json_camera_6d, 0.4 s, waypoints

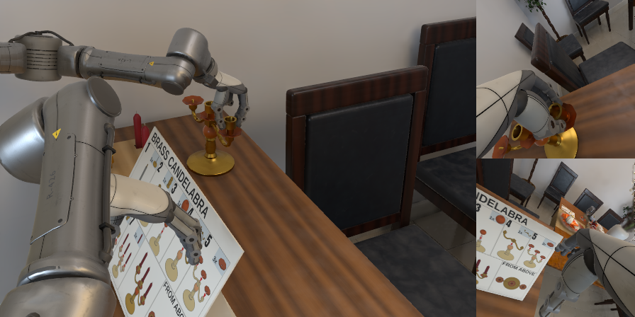R -129 132 758, -2 85 53, 97 -12 22, 104, tips 9 -10 133, 25 112 135, 7 113 135, -11 113 131. L -21 -90 1329, -3 84 54, -79 30 -53, 25, tips 15 -30 134, 26 -71 135, 7 -71 135, -11 -44 64. Base. Camera 806, 2 -85 -53
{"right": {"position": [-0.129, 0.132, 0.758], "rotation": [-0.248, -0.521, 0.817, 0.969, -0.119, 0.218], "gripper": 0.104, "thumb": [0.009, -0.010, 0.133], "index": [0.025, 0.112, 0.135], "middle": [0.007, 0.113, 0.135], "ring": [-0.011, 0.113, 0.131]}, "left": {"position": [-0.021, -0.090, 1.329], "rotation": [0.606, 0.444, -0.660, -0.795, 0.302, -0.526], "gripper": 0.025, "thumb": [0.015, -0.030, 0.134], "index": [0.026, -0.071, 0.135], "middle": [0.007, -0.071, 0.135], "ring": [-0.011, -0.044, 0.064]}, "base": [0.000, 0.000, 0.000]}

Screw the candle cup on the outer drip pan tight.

{"right": {"position": [-0.129, 0.132, 0.759], "rotation": [-0.248, -0.520, 0.817, 0.969, -0.119, 0.218], "gripper": 0.104, "thumb": [0.009, -0.010, 0.133], "index": [0.025, 0.112, 0.135], "middle": [0.007, 0.113, 0.135], "ring": [-0.011, 0.113, 0.131]}, "left": {"position": [-0.021, -0.089, 1.328], "rotation": [-0.199, 0.513, -0.835, -0.980, -0.126, 0.155], "gripper": 0.010, "thumb": [0.015, -0.041, 0.132], "index": [0.025, -0.067, 0.134], "middle": [0.007, -0.066, 0.134], "ring": [-0.011, -0.045, 0.061]}, "base": [0.000, 0.000, 0.000]}
